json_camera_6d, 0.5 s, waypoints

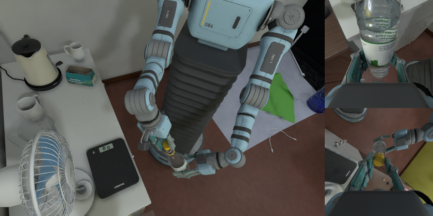R 13 123 640, 30 61 74, 88 13 -46, 30. L 69 245 788, -83 28 48, 7 -79 60, 54. Camera 1684, 12 -56 -82
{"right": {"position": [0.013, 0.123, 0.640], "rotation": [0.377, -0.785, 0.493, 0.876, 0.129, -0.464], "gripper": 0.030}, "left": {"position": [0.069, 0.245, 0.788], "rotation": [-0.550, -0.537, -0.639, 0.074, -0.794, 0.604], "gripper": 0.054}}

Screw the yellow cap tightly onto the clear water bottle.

{"right": {"position": [0.015, 0.127, 0.643], "rotation": [0.379, -0.784, 0.492, 0.876, 0.132, -0.465], "gripper": 0.020}, "left": {"position": [0.070, 0.245, 0.787], "rotation": [-0.549, -0.538, -0.640, 0.073, -0.793, 0.604], "gripper": 0.048}}
